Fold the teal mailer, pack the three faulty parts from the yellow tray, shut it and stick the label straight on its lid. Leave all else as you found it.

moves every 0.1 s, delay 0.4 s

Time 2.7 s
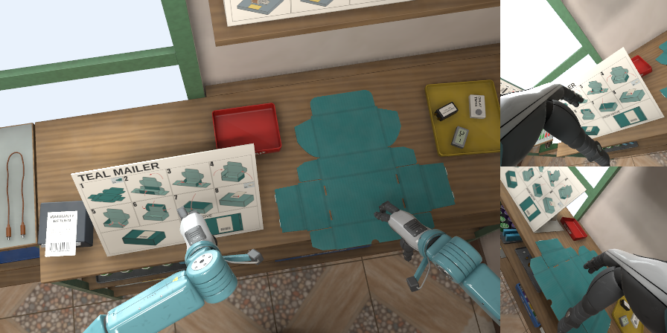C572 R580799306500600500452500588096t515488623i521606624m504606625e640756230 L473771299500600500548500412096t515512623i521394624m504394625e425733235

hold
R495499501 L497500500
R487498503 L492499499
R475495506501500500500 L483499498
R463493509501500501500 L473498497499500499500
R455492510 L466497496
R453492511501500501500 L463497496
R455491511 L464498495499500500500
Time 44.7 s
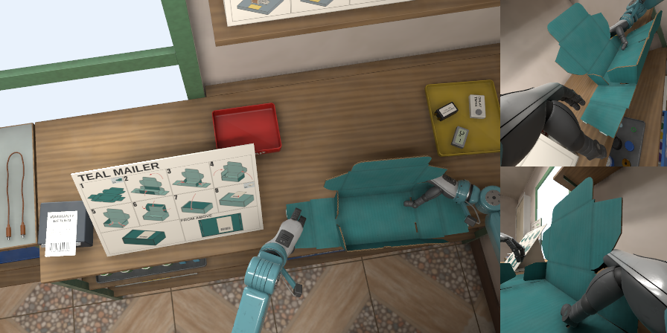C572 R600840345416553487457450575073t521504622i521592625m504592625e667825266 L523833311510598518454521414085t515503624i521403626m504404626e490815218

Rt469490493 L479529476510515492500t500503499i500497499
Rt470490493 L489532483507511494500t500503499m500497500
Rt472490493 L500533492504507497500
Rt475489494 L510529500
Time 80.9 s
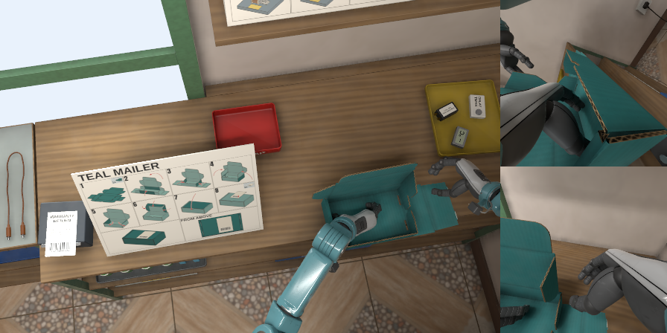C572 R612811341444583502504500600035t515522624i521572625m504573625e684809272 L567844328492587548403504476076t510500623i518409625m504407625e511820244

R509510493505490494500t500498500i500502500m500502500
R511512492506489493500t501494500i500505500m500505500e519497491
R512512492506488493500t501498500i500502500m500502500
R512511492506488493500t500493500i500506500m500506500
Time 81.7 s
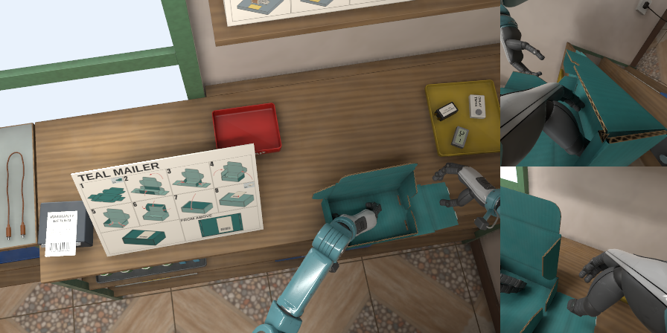C572 R617816337453588502487491599047t515516624i521578625m504578626e693808267 L567844328492587548403504476076t510500623i518409625m504407625e511820244

R513511494506489492500t500498500i500502500m500502500
R513511494506489493500t500493500i500506500m500507500
R514512494506489493500t500498500i500502500m500502500
R514512494506489493500t500493500i500507500m500507500
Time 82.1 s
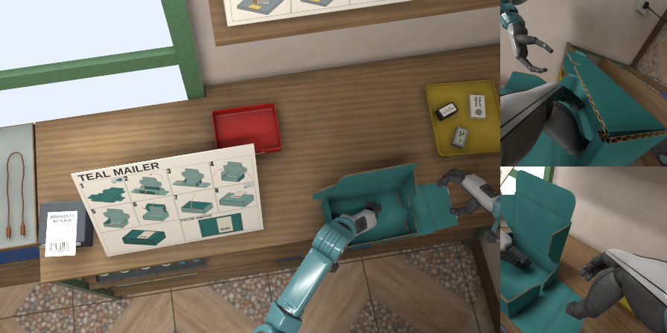C572 R624821333463593504467483593058t515510624i521583625m504583626e700807263 L567844328492587548403504476077t510500623i518409625m504407625e511820244

R514511495506489493500t500498500i500502500m500502500
R514511495506489493500t500493500i500507500m500507500
R515512495505488494500t500497500i500503500m500503500
R519514492506487497500t500492500i500508500m500508500
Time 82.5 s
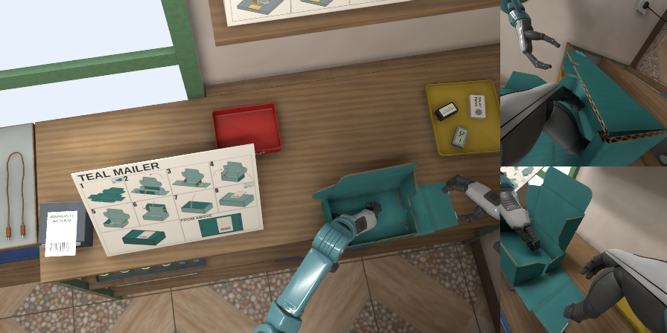C572 R630825330473596508451479584069t515505624i522588626m504589626e706805259 L567844328492587548403504476076t510500623i518409625m504407625e511820244

R523518489507486501500t500497500i500503500m500503500
R527520485507485505500t500493499i499507499m500507499
R529522484507485509500t500498500i499502500m500502500e520490469
R531524484507485511500t500493499i500506499m500507500e509509467
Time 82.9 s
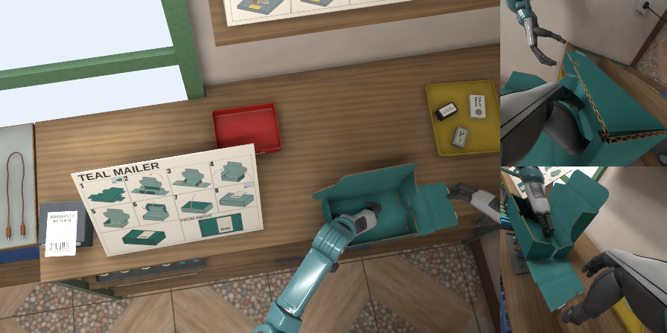C572 R636830327481597513435478573080t515499624i522595626m504594626e711802254 L567844328492587548403504476076t510500623i518409625m504407625e511820244

R531526484507484511500t500498500i500502500m500501500e497527469
R524529485507486510500t501496499i500503499m500505500
R513532488505490508500
R500531493502494504500
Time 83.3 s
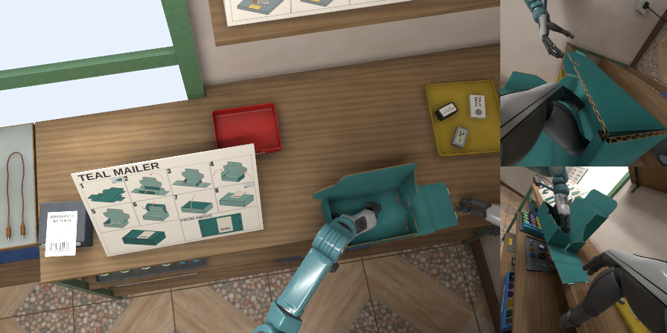C572 R647838321472594518423467555093t515493624i521602625m504601625e720797243 L567844328492587548403504476076t510500623i518409625m504407625e511820244

R489527498
R482518503
R479508506500500500500
R484501506
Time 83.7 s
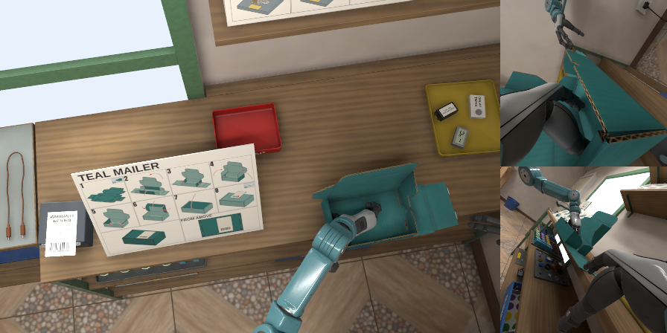C572 R656847315457588520421452537096t515489624i521604625m504604626e717808232 L567844328492587548403504476077t510500623i518409625m504407625e511820244

R493500504
R494493502m500503499
R490481504m500505499
R485471505m500507498e508486510
